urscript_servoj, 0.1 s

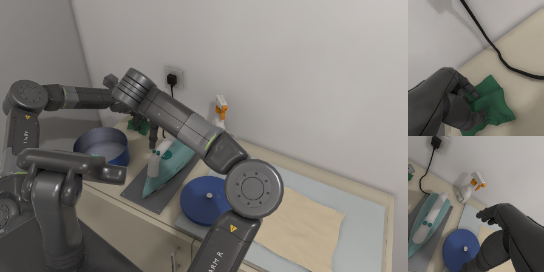R joints 142 5 -83 88 -86 97 -96, 429 81 298, 0 0 -100, 100 0 0, 96, tips 15 -12 123, 21 106 124, 4 106 125, -13 107 122, -28 104 102. L joints -46 133 29 79 93 -32 45, 643 424 3, 1 0 -100, -98 -21 -1, 13, tips 15 -28 124, 15 -67 126, 6 -43 74, -10 -41 66, -21 -39 60. Torso joints 173. Camera -12 -327 836, 62 41 -68, 58 -81 4
servoj([2.4737, 0.0841, -1.4536, 1.5348, -1.4954, 1.6981, -1.6803]) # right
rq_move(0) # right
set_thumb([0.015, -0.012, 0.123]) # right
set_index([0.021, 0.106, 0.124]) # right
set_middle([0.004, 0.106, 0.125]) # right
set_ring([-0.013, 0.107, 0.122]) # right
set_little([-0.028, 0.104, 0.102]) # right
servoj([-0.8023, 2.3182, 0.5087, 1.3830, 1.6236, -0.5509, 0.7785]) # left
rq_move(222) # left
set_thumb([0.015, -0.028, 0.124]) # left
set_index([0.015, -0.067, 0.126]) # left
set_middle([0.006, -0.043, 0.074]) # left
set_ring([-0.010, -0.041, 0.066]) # left
set_little([-0.021, -0.039, 0.060]) # left
set_torso([0.173])

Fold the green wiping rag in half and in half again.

servoj([2.4743, 0.0830, -1.4535, 1.5330, -1.4953, 1.6984, -1.6814]) # right
servoj([-0.8087, 2.3177, 0.5075, 1.3823, 1.6292, -0.5543, 0.7737]) # left
rq_move(241) # left
set_thumb([0.015, -0.032, 0.124]) # left
set_index([0.016, -0.059, 0.125]) # left
set_middle([0.006, -0.044, 0.075]) # left
